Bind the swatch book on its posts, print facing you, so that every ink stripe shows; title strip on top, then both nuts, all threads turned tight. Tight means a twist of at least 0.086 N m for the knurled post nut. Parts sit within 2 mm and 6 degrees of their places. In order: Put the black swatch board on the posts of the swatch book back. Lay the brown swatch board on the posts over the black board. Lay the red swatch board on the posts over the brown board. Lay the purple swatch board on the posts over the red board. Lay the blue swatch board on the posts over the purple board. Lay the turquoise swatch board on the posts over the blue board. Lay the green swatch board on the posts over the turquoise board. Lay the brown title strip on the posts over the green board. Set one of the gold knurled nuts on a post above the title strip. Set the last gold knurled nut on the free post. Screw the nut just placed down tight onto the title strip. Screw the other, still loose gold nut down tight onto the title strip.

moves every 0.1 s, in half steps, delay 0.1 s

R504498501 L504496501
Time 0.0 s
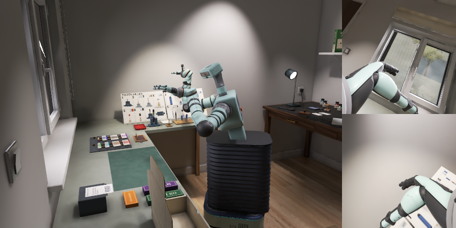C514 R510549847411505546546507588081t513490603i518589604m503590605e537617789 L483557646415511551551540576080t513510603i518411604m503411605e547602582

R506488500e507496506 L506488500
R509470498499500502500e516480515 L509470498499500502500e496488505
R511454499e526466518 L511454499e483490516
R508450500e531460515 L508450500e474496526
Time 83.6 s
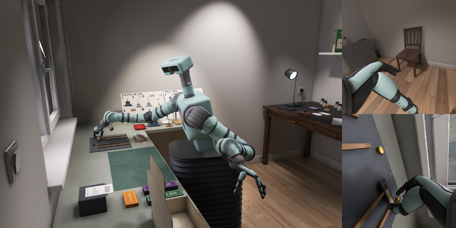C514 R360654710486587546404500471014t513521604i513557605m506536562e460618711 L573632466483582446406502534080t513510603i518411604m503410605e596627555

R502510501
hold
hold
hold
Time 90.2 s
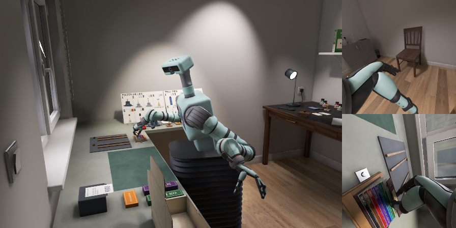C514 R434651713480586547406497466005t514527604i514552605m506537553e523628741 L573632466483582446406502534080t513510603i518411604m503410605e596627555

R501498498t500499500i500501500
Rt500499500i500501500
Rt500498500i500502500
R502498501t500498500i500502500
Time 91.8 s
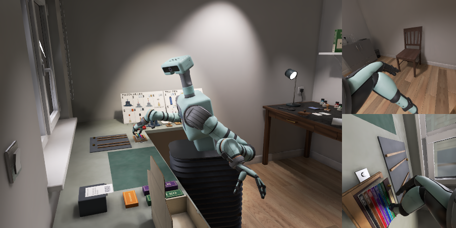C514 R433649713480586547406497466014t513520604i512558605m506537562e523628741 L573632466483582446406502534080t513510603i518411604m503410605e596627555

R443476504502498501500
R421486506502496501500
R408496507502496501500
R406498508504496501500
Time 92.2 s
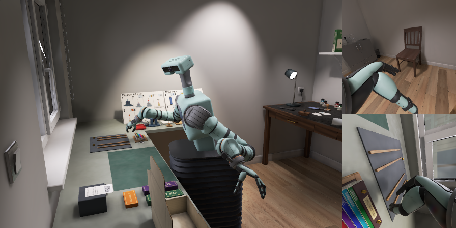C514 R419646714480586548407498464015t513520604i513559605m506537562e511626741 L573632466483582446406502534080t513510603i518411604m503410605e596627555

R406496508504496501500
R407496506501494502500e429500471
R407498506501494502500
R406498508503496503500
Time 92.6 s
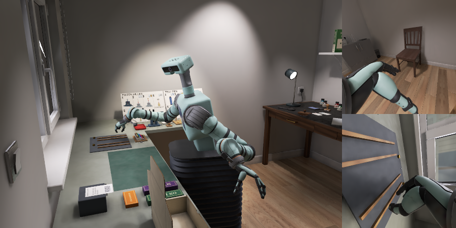C514 R395646716478585549408499461015t513520604i513559605m506537562e490625735 L573632466483582446406502534080t513510603i518411604m503410605e596627555

R407498506503496503500
R407496506503496503500
R407498506503494503500
R407500506
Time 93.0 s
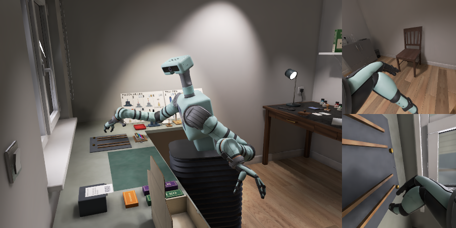C514 R373646718476583550409499458015t513520604i513559605m506537562e473621726 L573632466483582446406502534080t513510603i518411604m503410605e596627555

R410502507502496501500
R424506505504496501500
R437510503503496503500
R454510501503496503500
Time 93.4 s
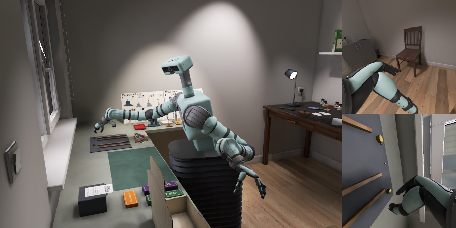C514 R355648719475583551410500456015t513520604i513559605m506537562e459613714 L573632466483582446406502534080t513510603i518411604m503410605e596627555

R470508502
R487504501501498502500
hold
hold
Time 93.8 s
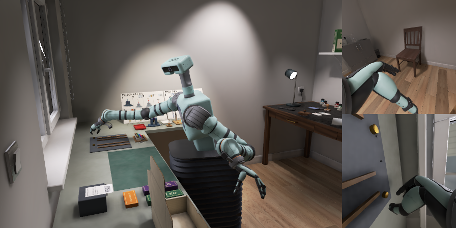C514 R351650719474582551411500455015t513520604i513559605m506537562e455611710 L573632466483582446406502534080t513510603i518411604m503410605e596627555

hold
R497510497
R493522496
R495526496
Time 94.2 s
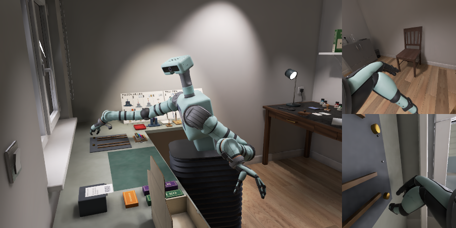C514 R350652719474582551411500454015t513520604i513559605m506537562e455611709 L573632466483582446406502534080t513510603i518411604m503410605e596627555

R497526497
R499518498
R502508501
hold
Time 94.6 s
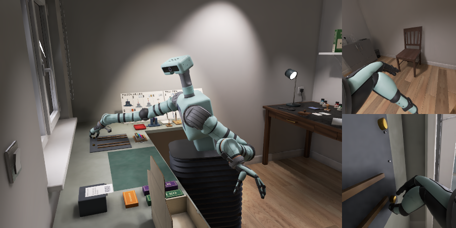C514 R349657719474582551411500454015t513520604i513559605m506537562e453610705 L573632466483582446406502534080t513510603i518411604m503410605e596627555

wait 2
Rt500504500i500496500
hold
Ri500495500
Rt500503500i500495500
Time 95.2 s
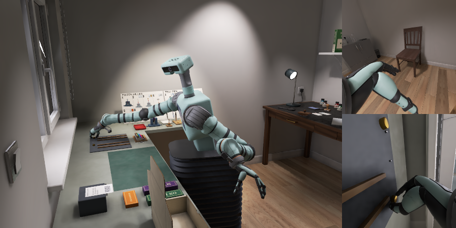C514 R349658719474582551411500454010t513523604i513556605m506537562e453610705 L573632466483582446406502534080t513510603i518411604m503410605e596627555

Rt500503500i500495500
Ri501495500
Rt500499500i500499500
Rt500504499i501495498
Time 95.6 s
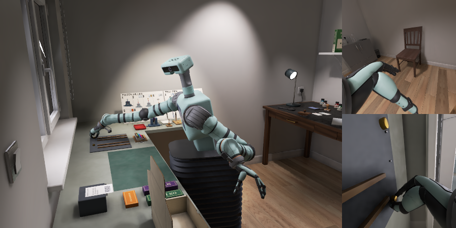C514 R349658719474582551411500454007t513525604i513552606m506537562e453610705 L573632466483582446406502534080t513510603i518411604m503410605e596627555

Rt501510497i502490496m500500497
Rt501513496i502488495
R502492499
R502484499t501513496m500500497
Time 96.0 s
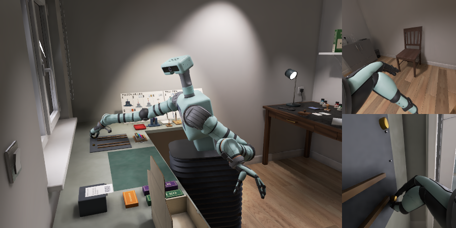C514 R349657719474582551411500454005t513526604i513550604m506537559e453610705 L573632466483582446406502534080t513510603i518411604m503410605e596627555

R504468501i502490497
R504450501500502500500m500500497
R523440500500504500500
R556438502500506500500t502511497i501488496m500500498
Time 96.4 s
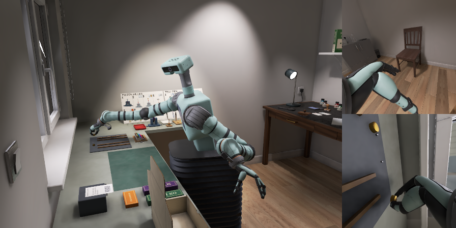C514 R351648718474582551410500456005t512527604i514551605m506537556e455611710 L573632466483582446406502534080t513510603i518411604m503410605e596627555

R584454505500506500500
R598478506500506500500m500500498
R605492503
R605498503499506498500
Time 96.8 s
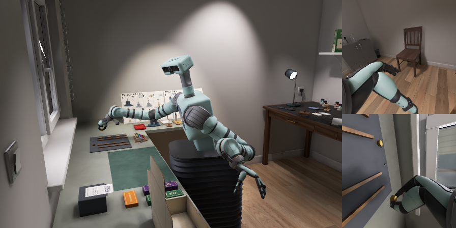C514 R372642719476581553409499459005t513526604i513550605m506537554e472619726 L573632467483582446406502534080t513510603i518411604m503410605e596627555

R605500503499506498500
R605498503501506498500
R607498506501506498500
R607500506499506498500
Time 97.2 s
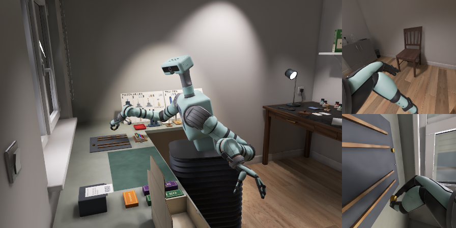C514 R392642720478581554407499463005t513526604i513550605m506537554e485622734 L573632466483582446406502534080t513510603i518411604m503410605e596627555

R607500504499506498500
R605498503501506498500
R601498504501506498500
R593500504501508498500
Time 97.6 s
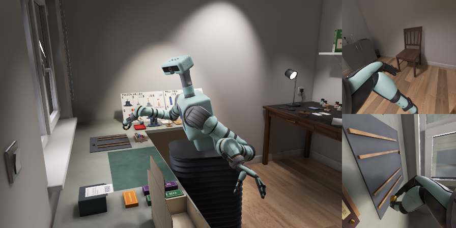C514 R418642721480582554406499467005t513526604i513550605m506537554e509622743 L573632466483582446406502534080t513510603i518411604m503410605e596627555

R576508503
R554518501499504498500
R533520501499504498500
R514518502
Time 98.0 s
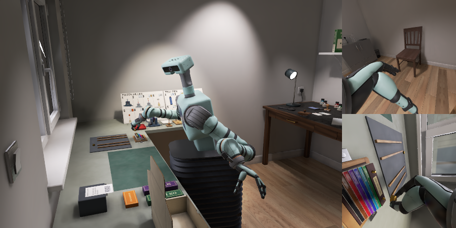C514 R430645721482582554405500470005t513526604i513550605m506537554e520623744 L573632466483582446406502534080t513510603i518411604m503410605e596627555

R504512501
hold
hold
hold
R500500500
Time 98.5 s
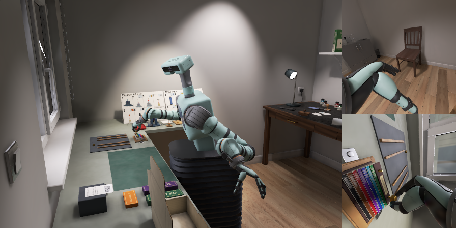C514 R431647721483582554405500470005t513526604i513550605m506537554e521624743 L573632466483582446406502534080t513510603i518411604m503410605e596627555

R498504499
R498504499
R500504500
hold
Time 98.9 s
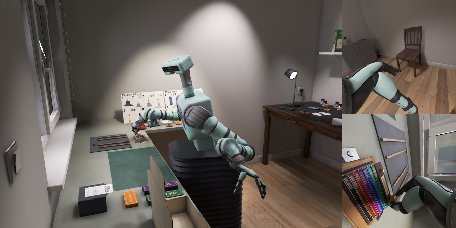C514 R430649721483582554405500470005t513526604i513550605m506537554e521624743 L573632466483582446406502534080t513510603i518411604m503410605e596627555

hold
hold
R501500498
R501502498t500510497i501492497m500501499
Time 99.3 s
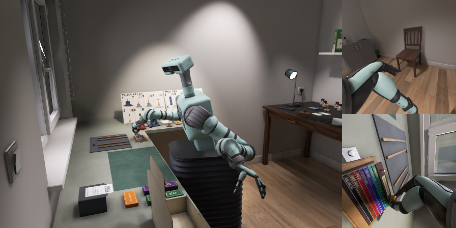C514 R430649721483582554405500470005t513526604i513550605m506537554e521624743 L573632466483582446406502534080t513510603i518411604m503410605e596627555

Rt500503499i500497499m500500499
Rt500499500i500501500m500499500
Ri500501500m500499501
Rt500498500i500502500
Rt500498500i500502500
Rt500496500i500504500
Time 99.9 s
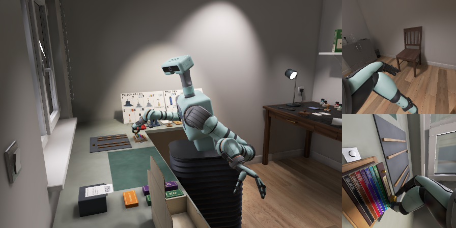C514 R430650721483582554405500470008t513524604i513553605m506537554e521625743 L573632466483582446406502534080t513510603i518411604m503410605e596627555

Ri500504500m500500502
Ri500504500m500500505
hold
Rm499500505
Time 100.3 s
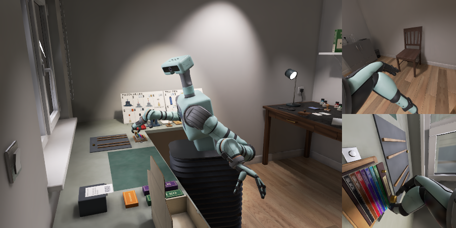C514 R430650721483582554405500470014t513520604i513557605m506537558e521625743 L573632466483582446406502534080t513510603i518411604m503410605e596627555

Ri500501500m499500504
Rm500500502
Rm500500502
hold
R500494500
R498482499
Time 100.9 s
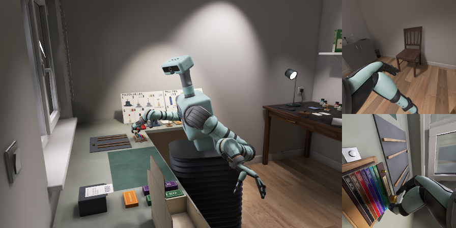C514 R430650721483582554405500470015t513520604i513559605m505536562e521625743 L573632466483582446406502534080t513510603i518411604m503410605e596627555

R492468493
R469470478
R444480465498500499500
R424490453496500499500
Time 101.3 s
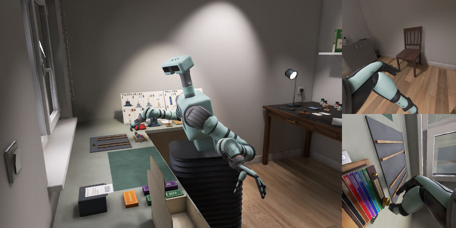C514 R427645719483582554405500470015t513520604i513559605m505536562e515624743 L574632467483582446406502534080t513510603i518411604m503410605e596627555

R413494448496500499500e399526454
R410496445496500499500e402522444
R410498443496500501500
R412498443496500501500
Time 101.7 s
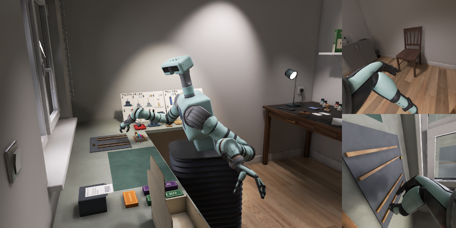C514 R408644708485584552404501471015t513520604i513559605m505536562e493629733 L573632466483582446406502534080t513510603i518411604m503410605e596627555

R412498443496498501500
R410496443496498501500
R410498445496500501500
R412500445496500501500
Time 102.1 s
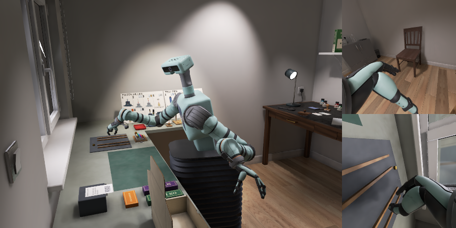C514 R388644696486585550404501471015t513520604i513559605m505536562e474628720 L573632466483582446406502534080t513510603i518411604m503410605e596627555

R416504446
R428510454495498503500
R444516465
R459518476498498501500
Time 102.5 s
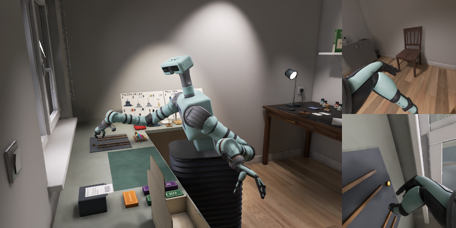C514 R369646684486587548404501471015t513520604i513559605m505536562e460622705 L573632466483582446406502534080t513510603i518411604m503410605e596627555

R473514484
R488508492498500501500
R498502499
hold
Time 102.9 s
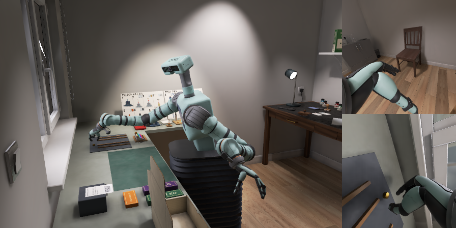C514 R362650680486588546404501471015t513520604i513559605m505536562e456620699 L573632466483582446406502534080t513510603i518411604m503410605e596627555

hold
R498510499
R492522498
R493526496
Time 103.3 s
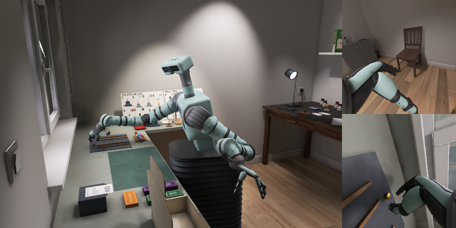C514 R361653680486588546404500471015t513520604i513559605m505536562e455620698 L573632466483582446406502534080t513510603i518411604m503410605e596627555

R497526497
R498518499
R500508500
R502500501
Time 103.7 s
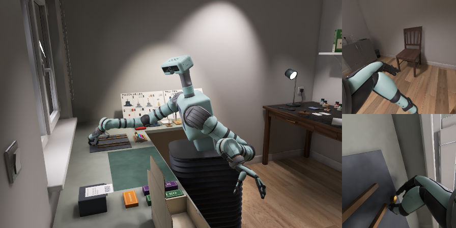C514 R360657679486588546404500471015t513520604i513559605m505536562e455620696 L573632466483582446406502534080t513510603i518411604m503410605e596627555

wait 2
Rt500502500i500498500
Rt500504500i500496500
hold
Rt500503500i500496500
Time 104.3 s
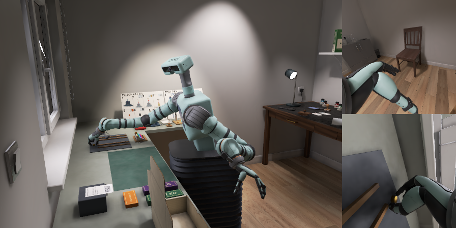C514 R360657679486588546404500471011t513523604i513556605m505536562e455620696 L573632466483582446406502534080t513510603i518411604m503410605e596627555

Rt500503500i500496500
Ri500496500
Rt500503500i500495500
Rt500499500i500499500
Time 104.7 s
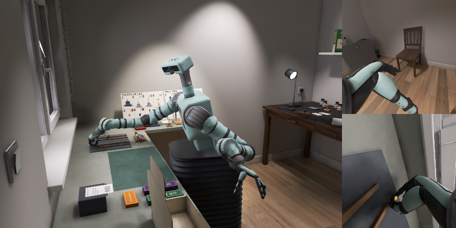C514 R360657679486588546404500471007t513525604i513553605m505536562e455620696 L573632466483582446406502534080t513510603i518411604m503410605e596627555

Rt500504499i501495498
Rt500509497i501491496m500500497
R502496501t501513496i502488496
R502488501t501513496
